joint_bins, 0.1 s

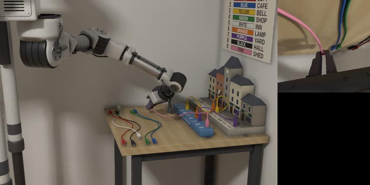R joints -62 91 118 84 -61 -102 36, 671 381 40, -34 69 -64, -88 -47 -3, 11. Torso joints 678. Base. Camera 317 -1146 517, 19 95 -25, 98 -19 0

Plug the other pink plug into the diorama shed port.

127 130 116 130 121 125 119 0 127 128 128 128
